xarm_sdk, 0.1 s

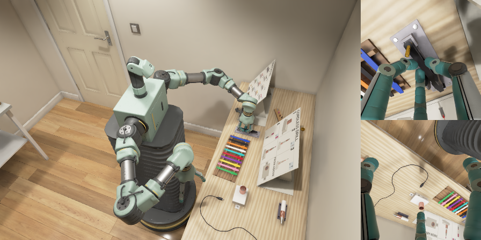R 343 -302 1067, 0 0 -100, 0 100 0, 142, tips 0 -82 147, 71 41 147, -71 41 147. L 556 302 829, 0 0 -100, 11 99 0, 12, tips 0 16 147, 9 -8 146, -10 -8 146. Base. Camera 560 -822 2101, -26 63 -73, 95 30 -8
right.set_servo_cartesian([342.8, -302.1, 1066.8, 180.0, -0.2, 179.9])
right.set_gripper_position(850)
right.move_thumb(0.0, -81.8, 146.7)
right.move_index(70.7, 40.8, 146.7)
right.move_middle(-70.7, 40.8, 146.7)
left.set_servo_cartesian([556.1, 301.5, 829.4, -179.8, -0.2, 173.6])
left.set_gripper_position(70)
left.move_thumb(0.0, 16.0, 147.4)
left.move_index(9.4, -8.2, 145.7)
left.move_middle(-10.4, -7.7, 145.6)
base.move(0.0, 0.0, 0.0)

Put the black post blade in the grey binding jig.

right.set_servo_cartesian([342.8, -302.1, 1066.8, 180.0, -0.1, 179.9])
left.set_servo_cartesian([556.2, 301.6, 824.8, -179.8, -0.1, 173.6])
left.set_gripper_position(0)
left.move_thumb(0.0, 9.6, 144.7)
left.move_index(6.2, -3.8, 143.4)
left.move_middle(-7.4, -4.7, 143.9)
base.move(-0.1, 0.0, 0.0)
